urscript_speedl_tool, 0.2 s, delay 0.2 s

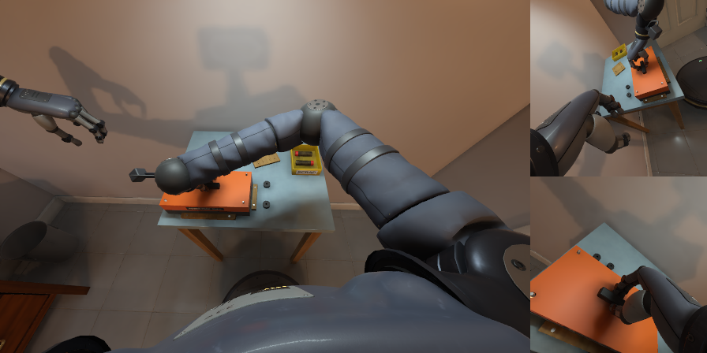R -188 481 306, 0 100 0, 3 0 100, 13, tips 15 32 124, 23 59 125, 6 60 125, -10 43 56, -21 39 53. L -475 331 354, 0 100 1, -95 0 -31, 38, tips 15 -21 124, 23 -73 126, 6 -73 125, -10 -40 66, -21 -39 60. Base. Head -14 55. Camera 563, 0 82 57, 100 0 0

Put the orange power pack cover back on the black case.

speedl(in_tool([0.002, 0.000, 0.000, 0.00, 0.00, 0.00]), a=5) # right
rq_move(207) # right
set_thumb([-0.005, -0.075, 0.019]) # right
set_index([0.002, 0.043, 0.010]) # right
set_middle([0.002, 0.043, 0.013]) # right
set_ring([0.000, 0.000, 0.000]) # right
set_little([-0.001, 0.007, -0.006]) # right
speedl(in_tool([0.000, 0.000, 0.000, 0.00, 0.00, 0.00]), a=5) # left
rq_move(154) # left
set_thumb([0.000, 0.000, 0.000]) # left
set_index([0.000, 0.000, 0.000]) # left
set_middle([0.000, 0.000, 0.000]) # left
set_ring([0.000, 0.000, 0.000]) # left
set_little([0.000, 0.000, 0.000]) # left
set_base([0.000, 0.000, 0.00])
set_head([0.00, 0.00])
